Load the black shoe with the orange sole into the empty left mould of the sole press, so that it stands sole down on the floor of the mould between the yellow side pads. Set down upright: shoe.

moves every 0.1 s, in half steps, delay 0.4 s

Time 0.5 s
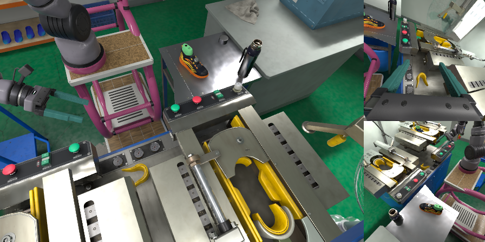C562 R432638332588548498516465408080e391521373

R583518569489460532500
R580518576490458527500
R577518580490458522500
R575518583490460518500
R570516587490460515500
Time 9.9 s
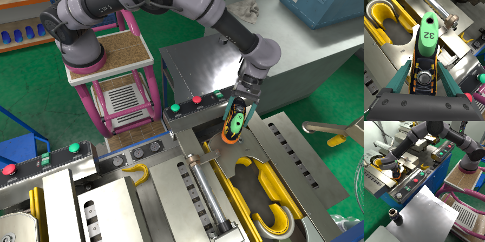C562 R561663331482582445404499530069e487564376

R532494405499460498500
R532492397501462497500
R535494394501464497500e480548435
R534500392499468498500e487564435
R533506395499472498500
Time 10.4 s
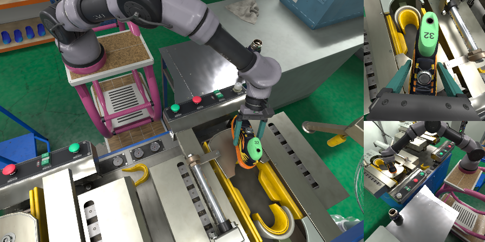C562 R568663310500582443400499498069e483567367

R531516403499480498500
R527524412499486498500
R521528437
R512524461
R506512483
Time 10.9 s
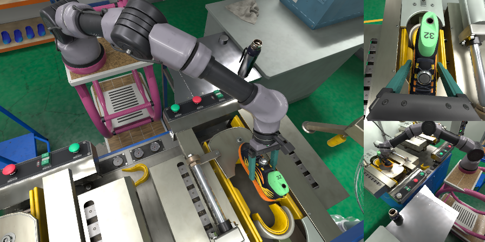C562 R577664283518582446405499468069e480581351

hold
hold
hold
hold
hold
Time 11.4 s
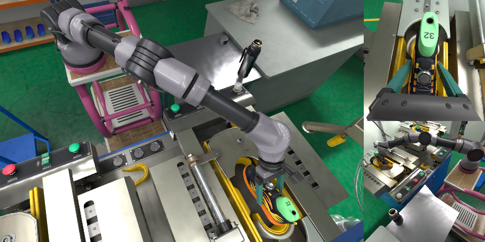C562 R581672267521582447407500462069e484601348

hold
R500492504
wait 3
R500512504499498498500
R503532505
R503554505
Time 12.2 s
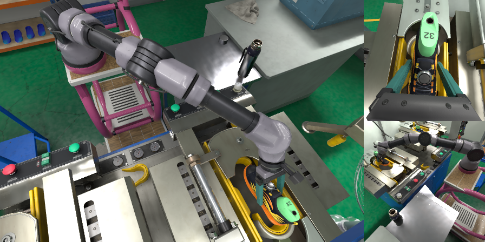C562 R581671268521582447407500462069e484601348

R503562505
R500564504498498501500
R500558504
R499546503
R499534503499500498500
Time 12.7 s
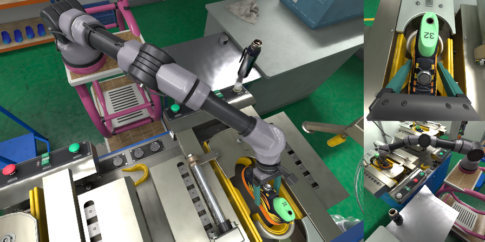C562 R582682268522582447408500461069e486607348

R498526501
R498520501
R498510501
hold
hold
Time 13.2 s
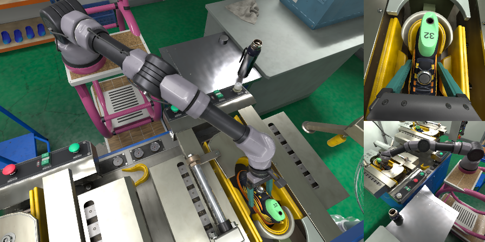C562 R582694269523582447408500461069e487615349

R498502501500500500510
R498500501500500500507
hold
R498498501
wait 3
R499492503
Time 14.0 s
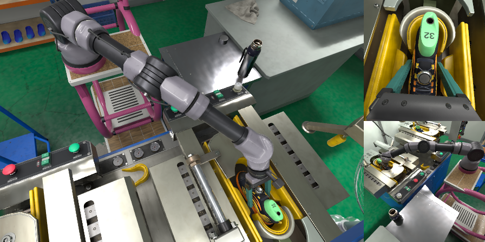C562 R582696268523582447408500461071e487617349

R498476504501500502500
R496456505503500501500
R495430508505500501500
R494410510506500503504
R492396521509500504500
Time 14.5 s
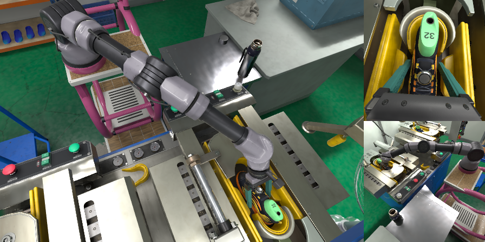C562 R582695269522582447408500461076e487616349

R488394530512500505500e481426495
R481394542512500505500
R475402552513500506500
R473410565510500506500
R471424566509500504500
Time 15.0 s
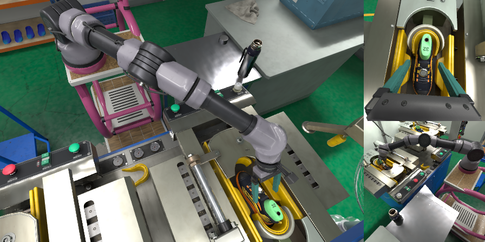C562 R581672272521586453408500461080e484599348

R474442555506500503500
R482460536
R492480521
hold
hold
